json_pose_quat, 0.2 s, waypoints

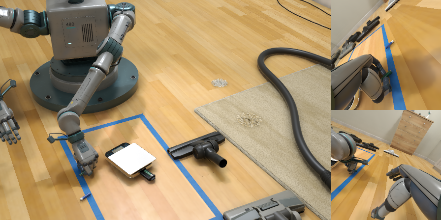R 543 -288 146, 17 34 -92, 98 8 21, 93, tips 15 -10 122, 21 103 119, 4 105 123, -13 105 119, -28 101 98. L 666 -59 -5, -1 -1 -100, -88 -47 1, 0, tips 18 -38 103, 19 -58 103, 7 -32 72, -8 -29 66, -18 -30 59. Camera 1948 -43 1154, -80 19 -57, 23 97 0
{"right": {"position": [0.543, -0.288, 0.146], "rotation": [0.053, -0.652, -0.732, -0.188], "gripper": 0.093, "thumb": [0.015, -0.010, 0.122], "index": [0.021, 0.103, 0.119], "middle": [0.004, 0.105, 0.123], "ring": [-0.013, 0.105, 0.119], "little": [-0.028, 0.101, 0.098]}, "left": {"position": [0.666, -0.059, -0.005], "rotation": [0.006, 0.856, -0.516, -0.001], "gripper": 0.000, "thumb": [0.018, -0.038, 0.103], "index": [0.019, -0.058, 0.103], "middle": [0.007, -0.032, 0.072], "ring": [-0.008, -0.029, 0.066], "little": [-0.018, -0.030, 0.059]}}

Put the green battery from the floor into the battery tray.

{"left": {"position": [0.665, -0.058, -0.003], "rotation": [0.006, 0.856, -0.517, -0.002], "thumb": [0.018, -0.040, 0.102], "index": [0.020, -0.056, 0.102], "ring": [-0.009, -0.029, 0.064], "little": [-0.017, -0.031, 0.059]}}
